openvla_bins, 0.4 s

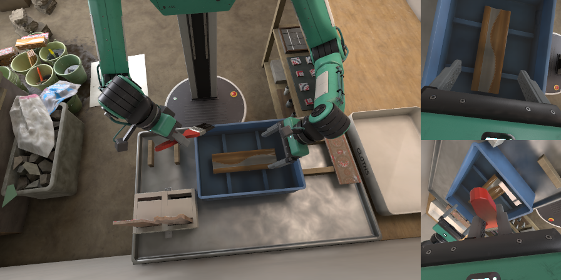R -80 3 615, 52 45 73, -71 -24 66, 19. L 191 31 707, -51 38 77, -9 -92 39, 100. Base. Camera 1570, -3 -40 -92

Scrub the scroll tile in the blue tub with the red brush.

117 129 128 160 152 139 0 82 137 136 128 130 127 231 128 128 128
